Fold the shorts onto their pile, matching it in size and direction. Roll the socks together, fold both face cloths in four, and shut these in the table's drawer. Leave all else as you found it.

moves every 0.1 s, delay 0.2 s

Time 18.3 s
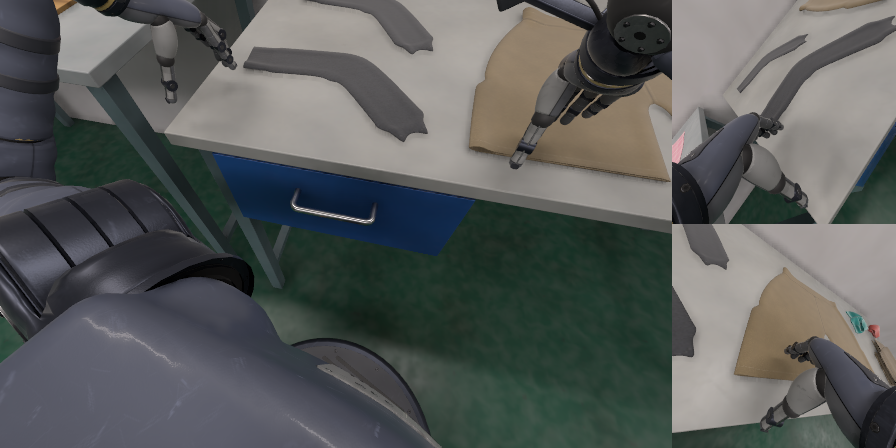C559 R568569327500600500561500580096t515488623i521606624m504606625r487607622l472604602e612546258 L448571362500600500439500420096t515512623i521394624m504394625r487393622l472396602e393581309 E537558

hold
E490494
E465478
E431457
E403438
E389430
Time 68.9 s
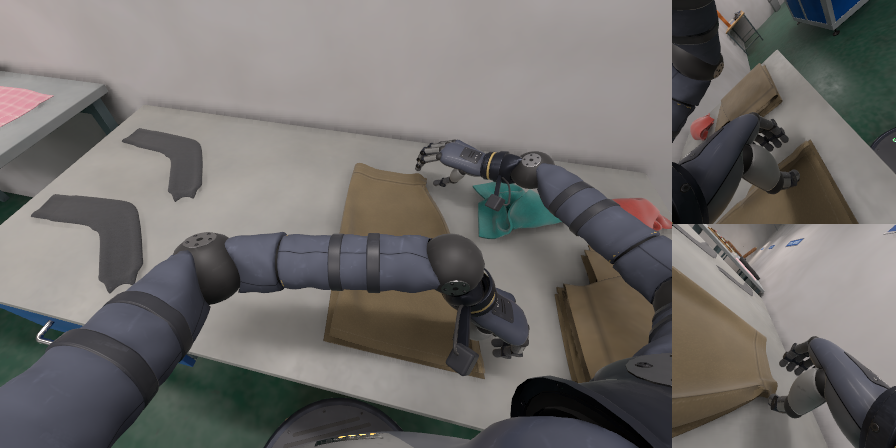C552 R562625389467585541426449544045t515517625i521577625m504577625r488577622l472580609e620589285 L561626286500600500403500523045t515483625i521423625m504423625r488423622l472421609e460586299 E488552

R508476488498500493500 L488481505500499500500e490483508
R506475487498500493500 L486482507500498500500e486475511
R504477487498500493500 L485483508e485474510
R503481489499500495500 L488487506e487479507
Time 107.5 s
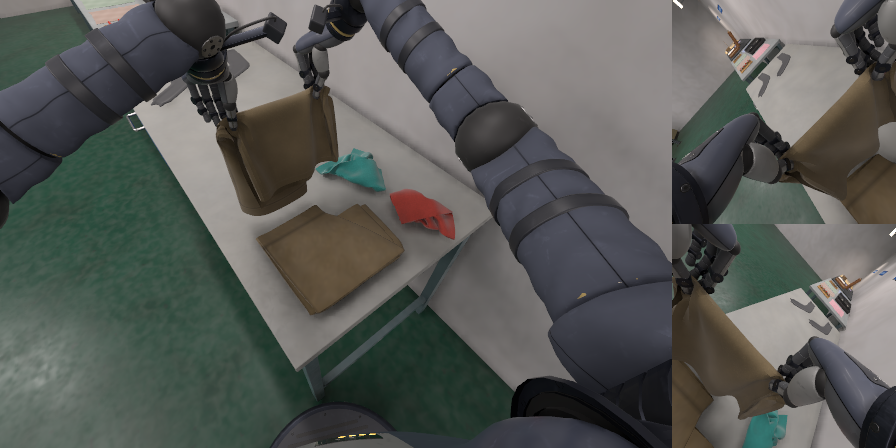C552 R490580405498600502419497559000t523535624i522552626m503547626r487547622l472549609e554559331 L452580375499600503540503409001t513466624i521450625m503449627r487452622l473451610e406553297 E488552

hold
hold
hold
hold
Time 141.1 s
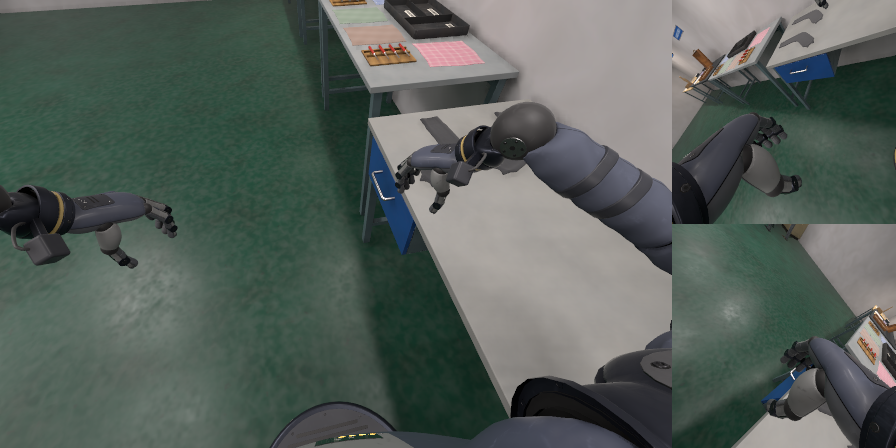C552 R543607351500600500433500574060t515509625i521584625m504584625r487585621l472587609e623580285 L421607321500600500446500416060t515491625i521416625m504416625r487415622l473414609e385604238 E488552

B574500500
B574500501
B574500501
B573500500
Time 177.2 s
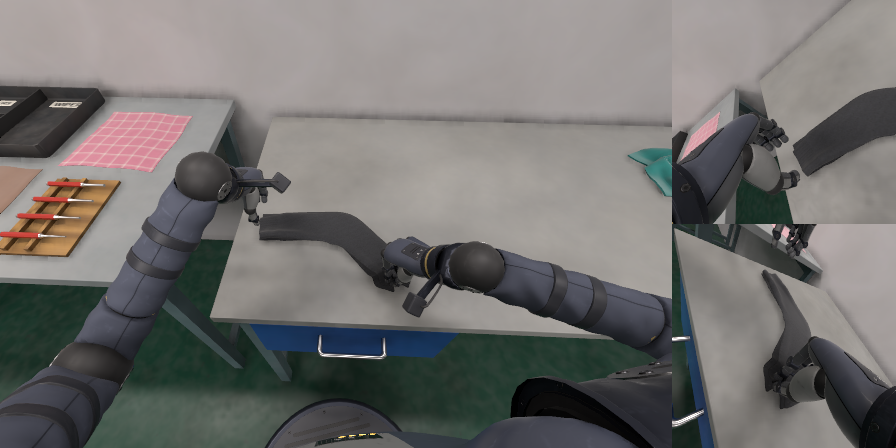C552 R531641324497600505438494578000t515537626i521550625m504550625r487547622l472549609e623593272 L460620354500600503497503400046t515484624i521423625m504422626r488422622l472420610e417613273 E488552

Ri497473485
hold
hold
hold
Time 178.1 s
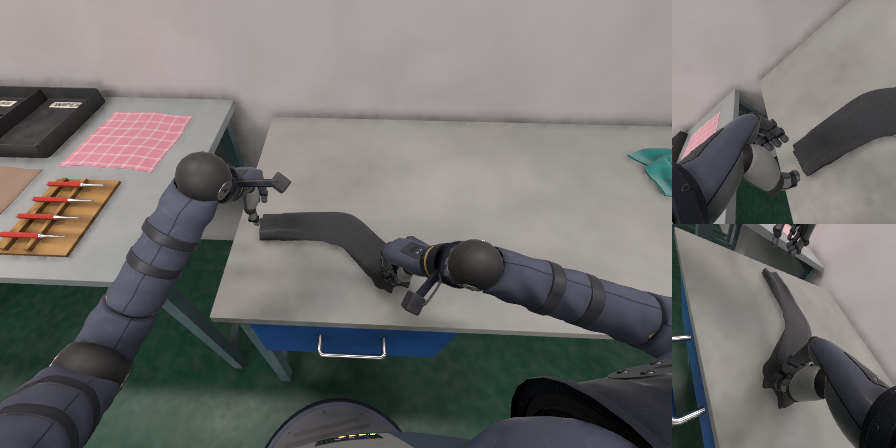C552 R531640324498600503438496578000t516540625i522551626m507550625r487547622l472549609e623594273 L460620354500600503497503400046t515484624i521423625m504422626r488422622l472420610e417613273 E488552

R495486506490500492500
R494487507490500492500
R494488508489500491500
R493489509489500491500
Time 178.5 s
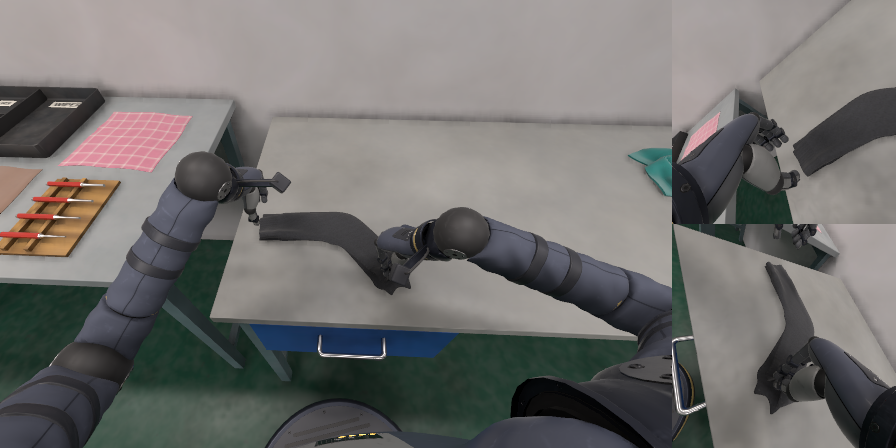C552 R530635325509599489438514577000t516540625i522551626m507550625r487547622l472549609e617597282 L460620354500600503497503400046t515484624i521423625m504422626r488422622l472420610e417613273 E488552

R492492509490500492500
R492495509490500492500
R492499510490500492500
R491503511490500492500
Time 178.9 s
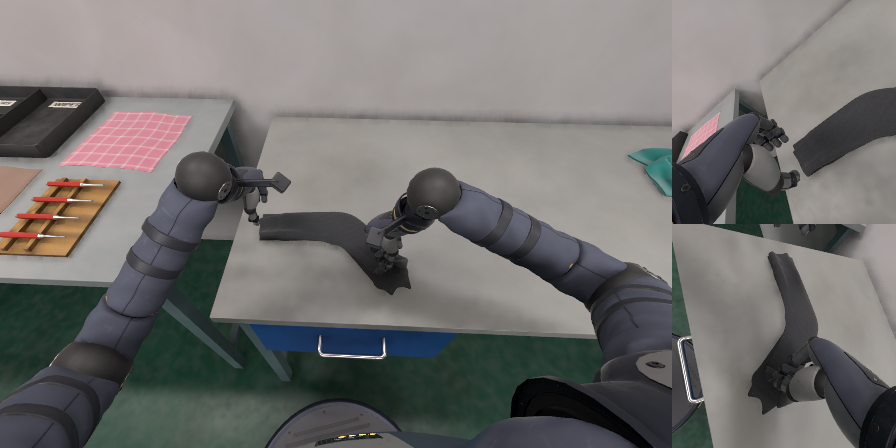C552 R528631328520595475441532574000t516540625i522552626m507550625r487547622l472549609e605599295 L460620354500600503497503400046t515484624i521423625m504422626r488422622l472420610e417613273 E488552

R491506511490499491500e476495522
R492508510490499492500e480489522
R493510508491500493500e484489518
R495512506493500494500e487491514
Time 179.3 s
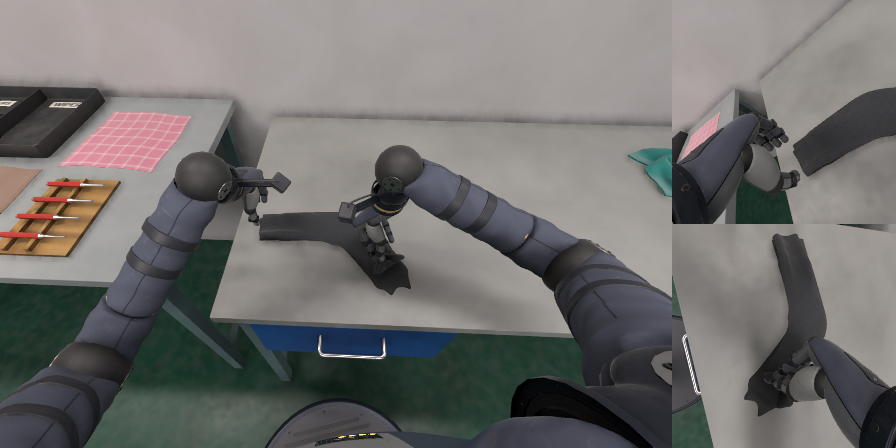C552 R524632332532586460446551567000t516541625i522552626m507550625r487547622l472549609e593599305 L460620354500600503497503400046t515484624i521423625m504422626r488422622l472420610e417613273 E488552

R497511504495500496500e491495509
R498508502497500497500
R499504501
hold
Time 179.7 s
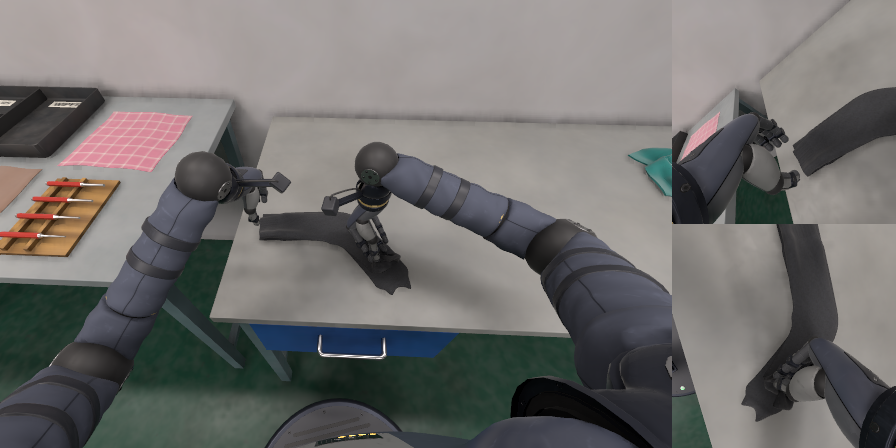C552 R522636335540577450452564560000t516541625i522552626m507550625r487547622l472549609e587595312 L460620354500600503497503400046t515484624i521423625m504422626r488422622l472420610e417613273 E488552

hold
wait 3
R500499501500501500500t505540476i496476488m498490494r500502500l500502501
R499497502500501501500t502516491i499496497m498503498r500508500l498511502
R498495503t500488499i499516500m498520500r500525500l499522501
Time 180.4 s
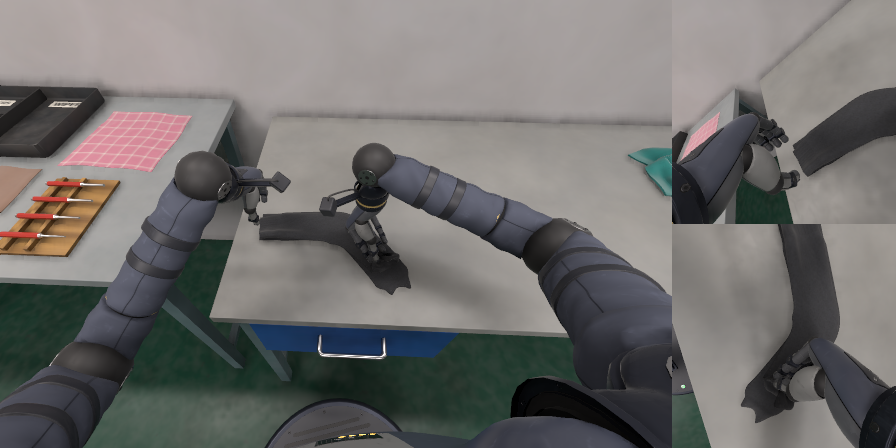C552 R522637335541576450452564560000t516541625i522552626m507550625r487547622l472549609e586595312 L460620354500600503497503400046t515484624i521423625m504422626r488422622l472420610e417613273 E488552

R498494503t499476500i499521500m498523501r499526500l500523500e499492505
R497492503501500501500t500471501i498522498m498521500r501518499l501515499e502488506
R497489504503500502500t499483501i499513499m499510500r501509499l501509499e505489504
R498487502506500505500t500495500i500505499l501505499
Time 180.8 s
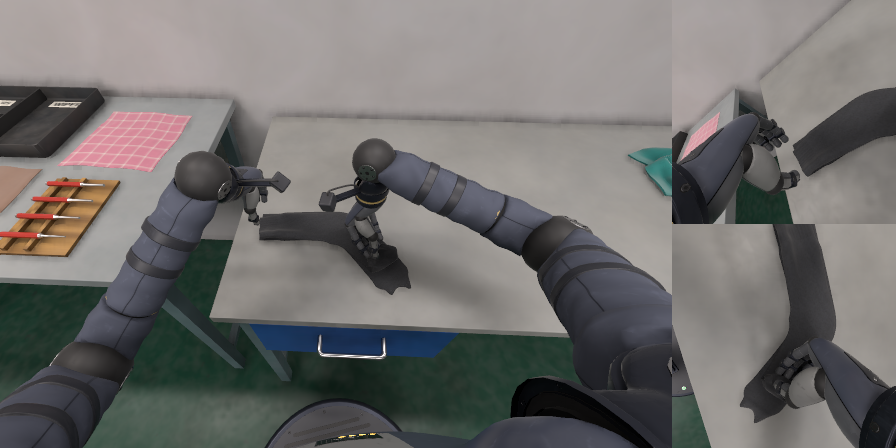C552 R522635336540577450452564560008t516538623i522560626m505562625r487563622l470565611e586594313 L460620354500600503497503400046t515484624i521423625m504422626r488422622l472420610e417613273 E488552

R501484500509501507500t500501500
R505483494510501508500i500499500
R508484490511500509500
R512488486513500510500
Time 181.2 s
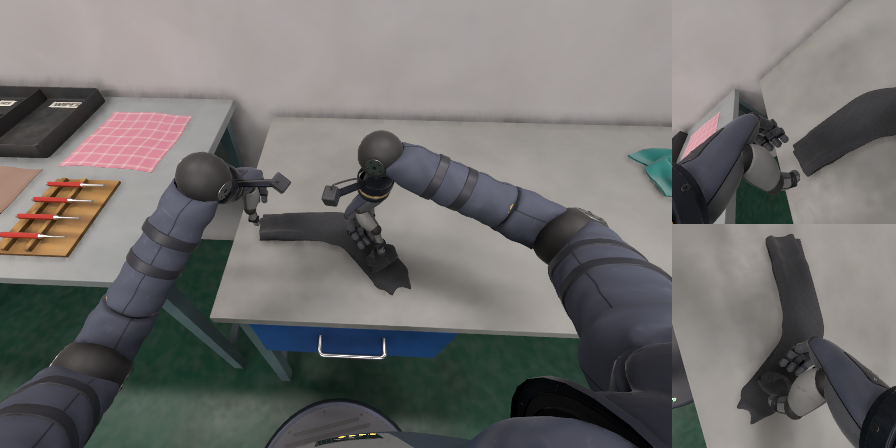C552 R521630337534584457448555566046t515516624i521577625m504577625r488577621l472579609e590591313 L460620354500600503497503400046t515484624i521423625m504422626r488422622l472420610e417613273 E488552

R515492481514500511500
R517498478514500511500
R517504478513500511500e541496459
R516508480512500510500e537492459
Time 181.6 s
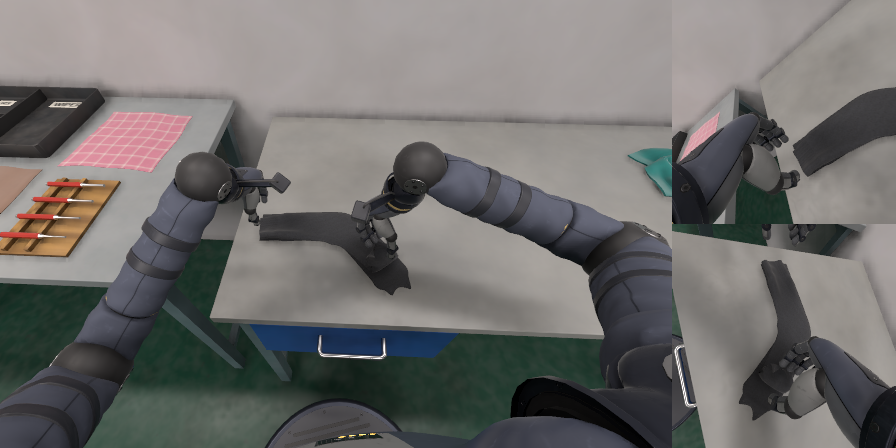C552 R524625333522593472442536573044t515517624i521576625m504577625r488577621l472579609e605589304 L460620354500600503497503400046t515484624i521423625m504422626r488422622l472420610e417613273 E488552

R513509483510500509500
R509508488508500507500
R506506492506500504500
R503503496503500502500
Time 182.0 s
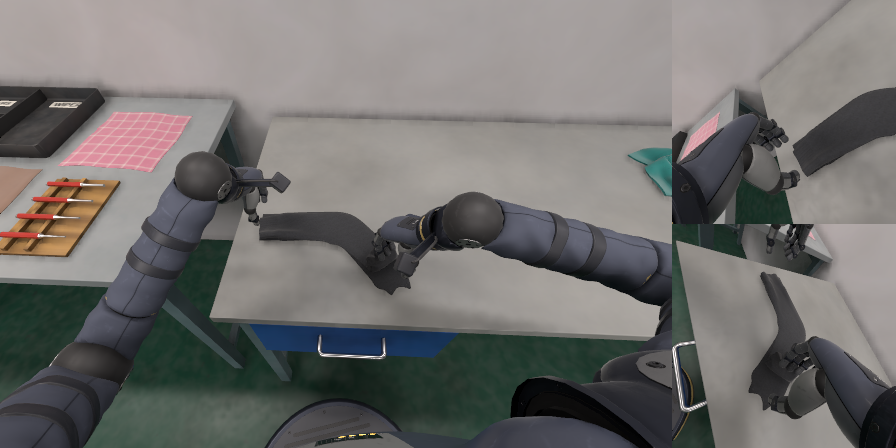C552 R531627324505600493438509578044t515517624i521576625m504577625r488577621l472579609e622584287 L460620354500600503497503400046t515484624i521423625m504422626r488422622l472420610e417613273 E488552

R501501498
hold
hold
R500504500
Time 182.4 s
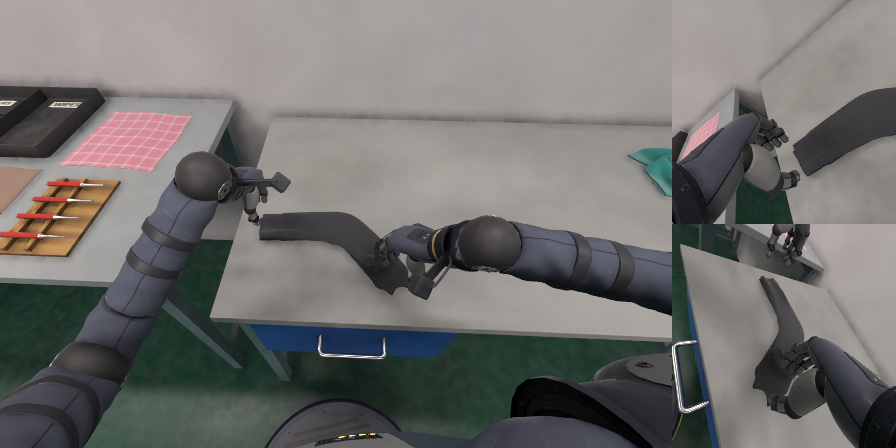C552 R533629322501600499438501578044t515517624i521576625m504577625r488577621l472579609e626581282 L460620354500600503497503400046t515484624i521423625m504422626r488422622l472420610e417613273 E488552

R501508500
R502512499501500501500
R502515498
R502516498501500501500
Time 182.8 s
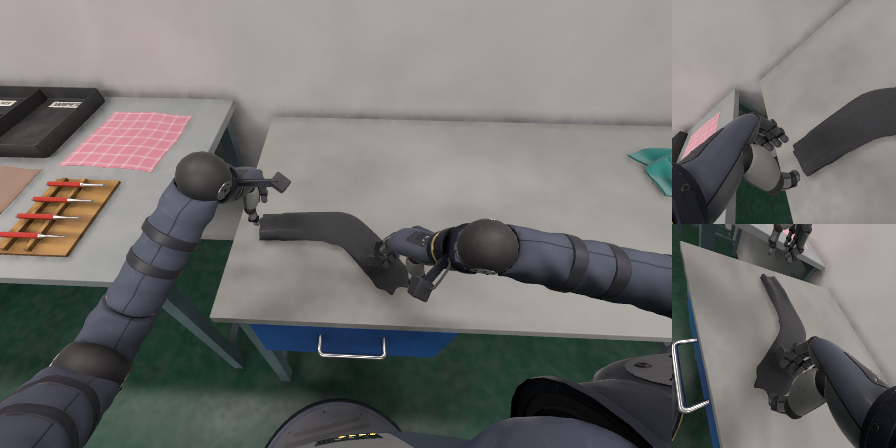C552 R533631322501600499438502578044t515517624i521576625m504577625r488577621l472579609e626582281 L460620354500600503497503400046t515484624i521423625m504422626r488422622l472420610e417613273 E488552

R502515499
R502513499501500501500
R501509499
hold
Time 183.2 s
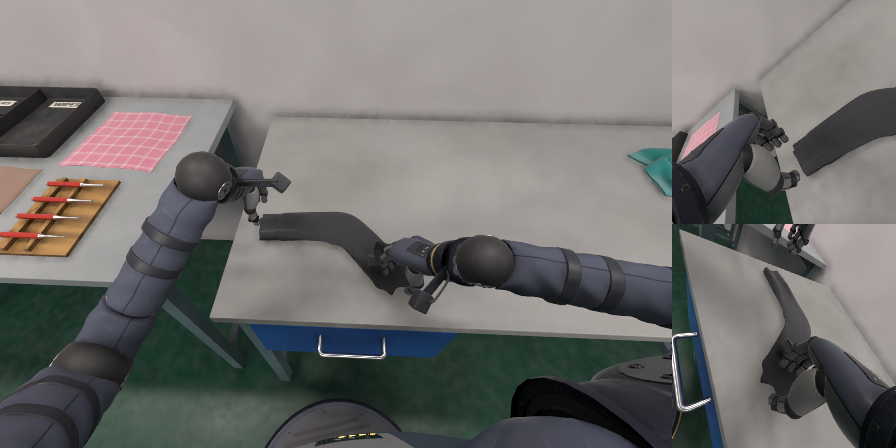C552 R534638321499600500438499578044t515517624i521576625m504577625r488577621l472579609e627583278 L460620354500600503497503400046t515484624i521423625m504422626r488422622l472420610e417613273 E488552

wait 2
R500501500
R500502500
R500503500
R500503500
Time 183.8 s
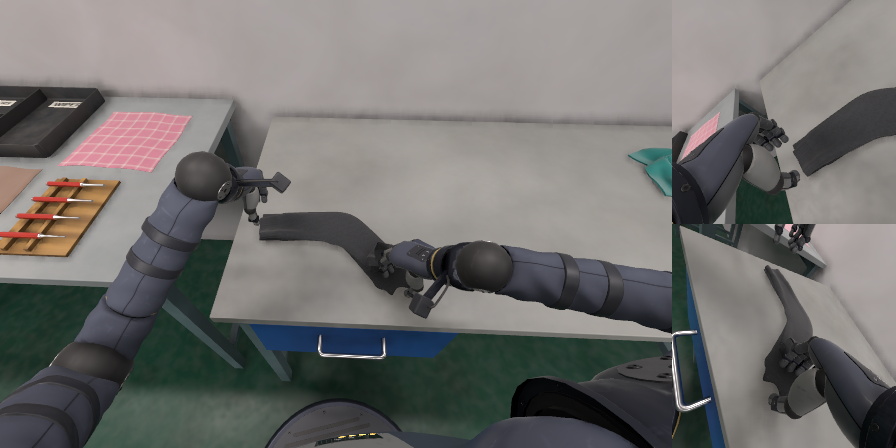C552 R534640321499600501438498578044t515517624i521576625m504577625r488577621l472579609e627583277 L460620354500600503497503400046t515484624i521423625m504422626r488422622l472420610e417613273 E488552

R500504500m500499500
R500504499
Ri501500501
Rm500500501
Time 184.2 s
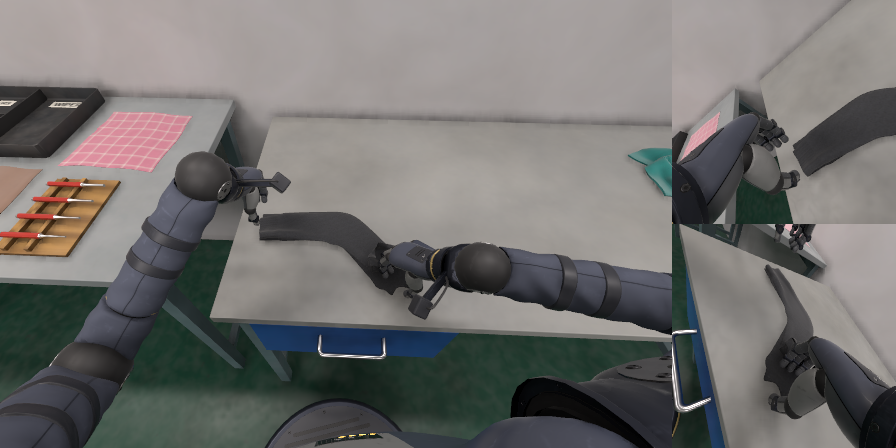C552 R534641321498600501438498578044t515517624i521576625m504576625r488577621l472579609e627584277 L460620354500600503497503400046t515484624i521423625m504422626r488422622l472420610e417613273 E488552

Rt500500501
hold
Ri500501500
hold
Ri500501500
R500504500t500506500i500495500m500495500r500495500l500494500
R500503500
R500503501i500494500m500495500l500494500
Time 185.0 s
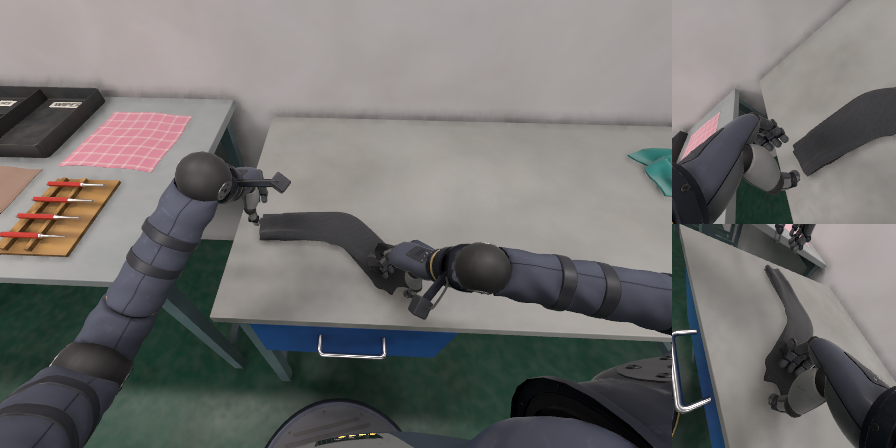C552 R534641321499600501438498578044t515517625i521576626m504576625r488577621l472579609e627584277 L460620354500600503497503400046t515484624i521423625m504422626r488422622l472420610e417613273 E488552

Rt500506500i500494500m500495500r500496500l500494500
R499503501t500506500i500494500m500495500r500496500l500495500
R499503501t500507499i500494500m500495500r500496500l501495500
R499503501t500507499i500494500m500495500r500496500l501495500
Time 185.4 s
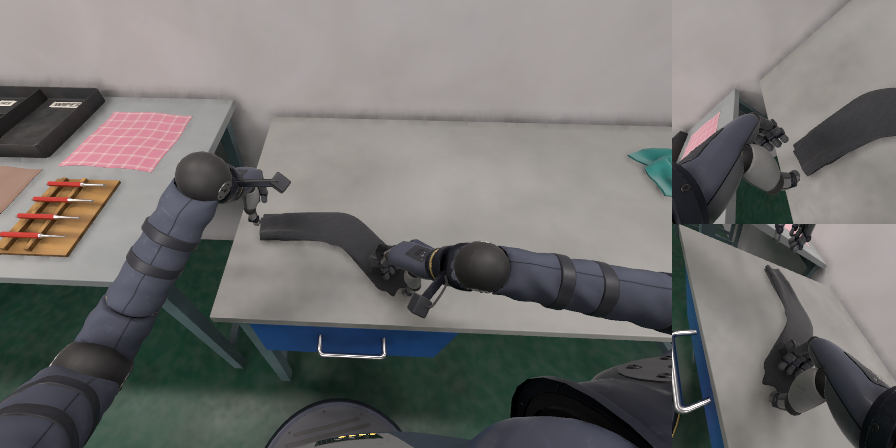C552 R534641322499600501438498578034t515521625i521570626m504570625r488572621l472571609e627584278 L460620354500600503497503400046t515484624i521423625m504422626r488422622l472420610e417613273 E488552

Rt500507499i500494499m500495500r500496500l500495500
R500503501i500494500m500495500r500496500l500495500
Rt500503500i500495500m500495500r500496500l500495500
Rt500503500i500495500m500496500r500496500l500495500
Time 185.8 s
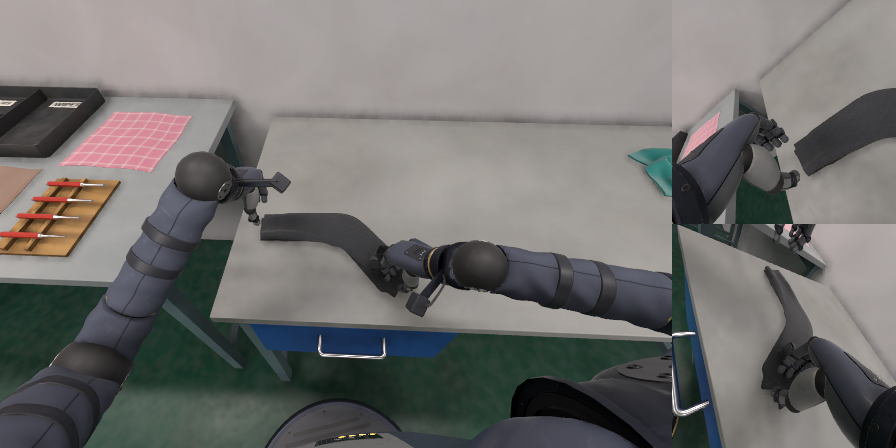C552 R533641322498600501438498578019t515529624i521562626m504564625r488566621l473565609e626585278 L460620354500600503497503400046t515484624i521423625m504422626r488422622l472420610e417613273 E488552

Rt500504500i500494500m500495500r500496500l500495500
Rt500504500i500495500m500496500r500496500l500495500
R501504499t500504500i500494500m500496500r500496500l500495500
Rt500504500i500494499m500496500r500496500l500495500
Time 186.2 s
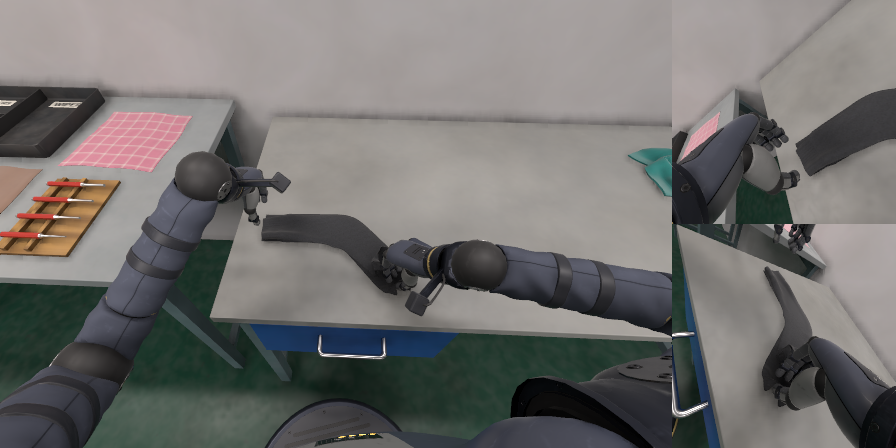C552 R533641322498600501438498578011t515532624i521557625m504559625r488562621l472559609e626585278 L460620354500600503497503400046t515484624i521423625m504422626r488422622l472420610e417613273 E488552

Rt500504500i500494498m500496500r500496500l500495500
Rt500505500m500496500r500496500l500495500
Rt500506500i500499500m500496500r500496500
Rt500501499i500501500m500496500r500496500
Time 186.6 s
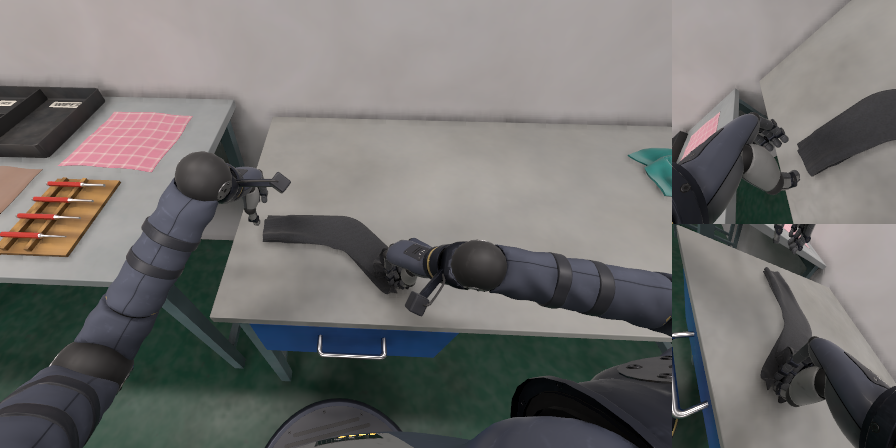C552 R533641322498600502438498578001t515536624i521551626m504553625r488557621l472553609e626585278 L460620354500600503497503400046t515484624i521423625m504422626r488422622l472420610e417613273 E488552

R501504500t500504499i500499500m500499500r500493500
Rt502516495i499492497m500497499
Rt504532486i498485493m501494496
Rt506544475i497477488m501489494
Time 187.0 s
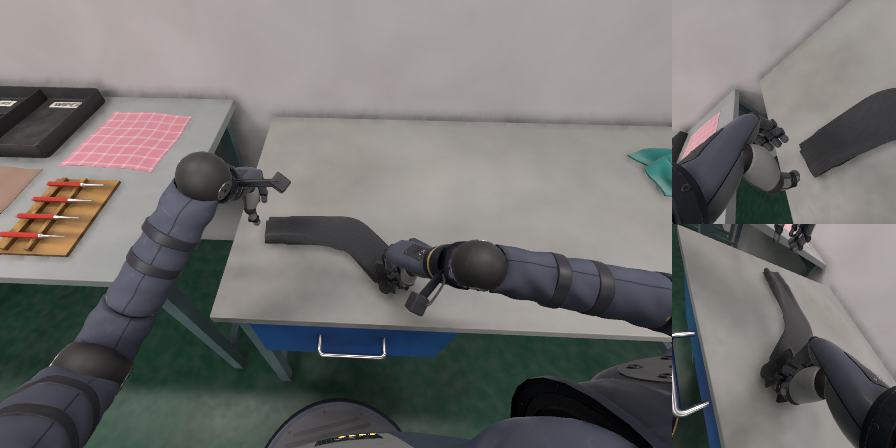C552 R533641322498600501438498578000t515537625i521550625m504549625r488551622l472549609e626585278 L460620354500600503497503400046t515484624i521423625m504422626r488422622l472420610e417613273 E488552

Rt507540474i497477487
Rt507536476i496479488m500490494
Rt508533477
R501501500499500499500i497479488
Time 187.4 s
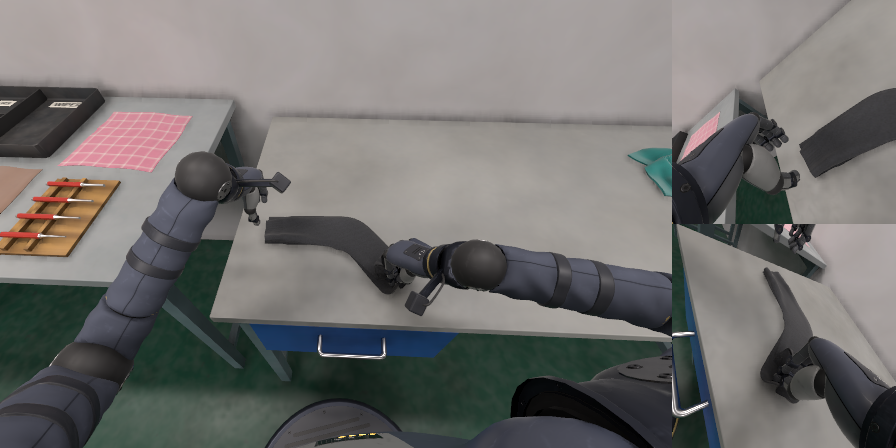C552 R533641322498600501438498578000t513550621i522547625m505548624r488547621l472549609e626585278 L460620354500600503497503400046t515484624i521423625m504422626r488422622l472420610e417613273 E488552

R501499500498500498500
R499495501497500497500
R498490502495500496500
R497487503493499495500
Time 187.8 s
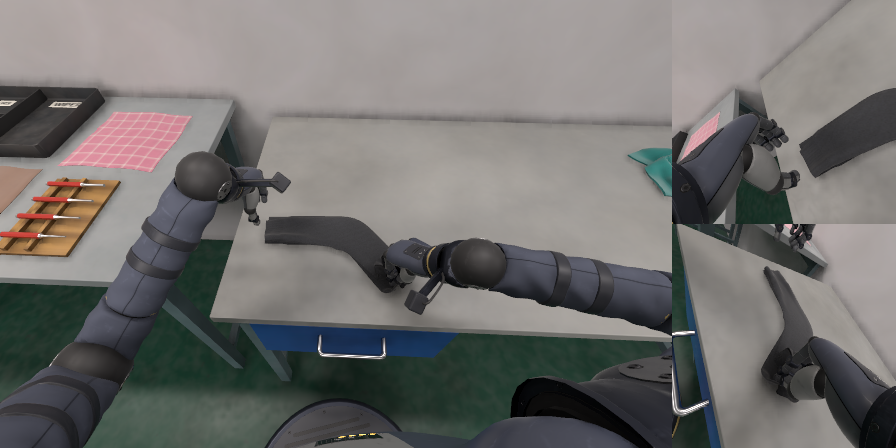C552 R533641322500600500438500578000t514550621i522547624m506549624r488547621l472549609e625585279 L460620354500600503497503400046t515484624i521423625m504422626r488422622l472420610e417613273 E488552

R497487504492499493500
R496488506492500492500
R495489508491500492500t506528483i497483491m499491496r500502500l500501500
R493492509490500492500r500504500l501504500
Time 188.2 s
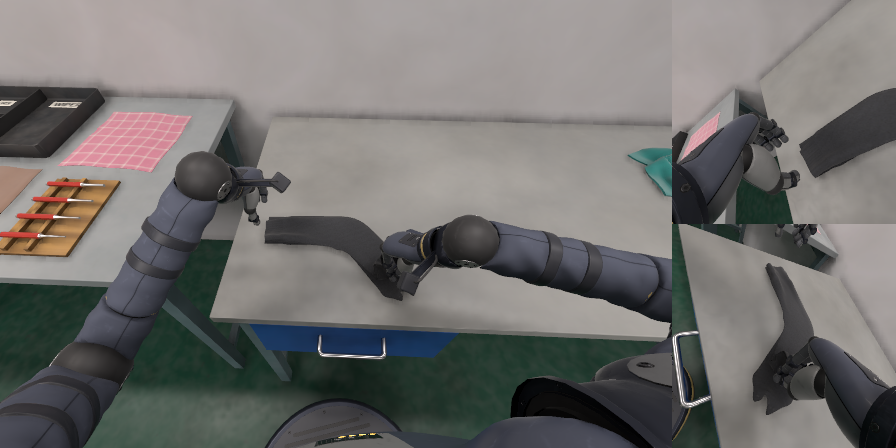C552 R533637323506599492438510578000t514550621i522547624m506549624r488547621l472549609e621587285 L460620354500600503497503400046t515484624i521423625m504422626r488422622l472420610e417613273 E488552

R492495509490500492500t506527484i497484491m499492496
R492498510490500492500t505524486i497486492l500503500
R492500512489500492500m500493496
R492501512489500492500t506526484i497484492m501492496
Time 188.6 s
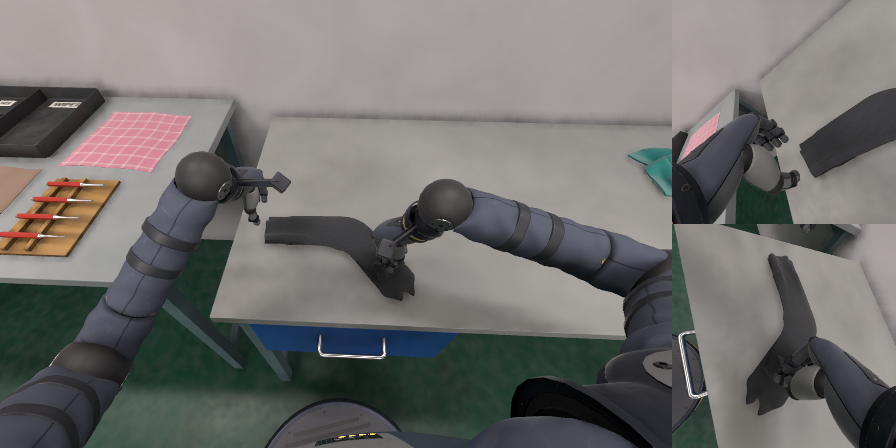C552 R530632326520595476441531574000t514550621i522547624m505549624r488550621l473552609e611591296 L460620354500600503497503400046t515484624i521423625m504422626r488422622l472420610e417613273 E488552

R492501512490500491500t507532478i496479489m501489494r500496500l500496500
R492503511491500491500
R492507509491500492500
R494509507492500494500i497478488
